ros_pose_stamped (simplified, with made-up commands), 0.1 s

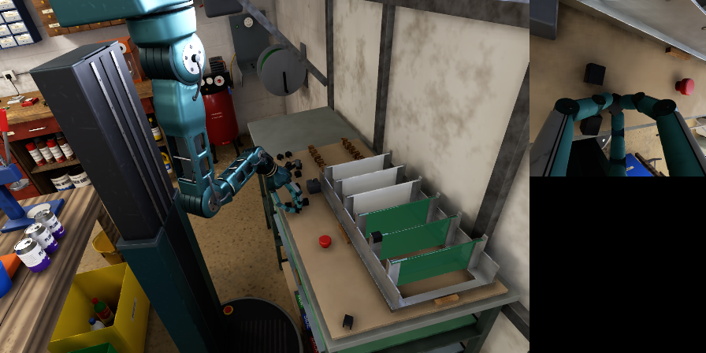R 299 182 41, 47 -34 -82, -17 -94 29, 15, tips 0 -16 152, 10 6 150, -17 10 153. Base. Camera 307 -666 766, -10 82 -57, 99 3 -14
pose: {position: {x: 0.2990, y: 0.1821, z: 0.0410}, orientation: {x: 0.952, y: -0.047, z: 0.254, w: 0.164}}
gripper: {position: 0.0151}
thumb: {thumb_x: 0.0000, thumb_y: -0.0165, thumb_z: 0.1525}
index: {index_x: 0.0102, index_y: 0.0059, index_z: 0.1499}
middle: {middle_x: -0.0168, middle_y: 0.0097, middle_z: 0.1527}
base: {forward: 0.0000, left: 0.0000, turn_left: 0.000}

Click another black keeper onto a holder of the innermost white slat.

pose: {position: {x: 0.3040, y: 0.1785, z: 0.0609}, orientation: {x: 0.954, y: -0.038, z: 0.252, w: 0.161}}
gripper: {position: 0.0002}
thumb: {thumb_x: 0.0000, thumb_y: -0.0093, thumb_z: 0.1495}
index: {index_x: 0.0071, index_y: 0.0038, index_z: 0.1480}
middle: {middle_x: -0.0067, middle_y: 0.0036, middle_z: 0.1477}
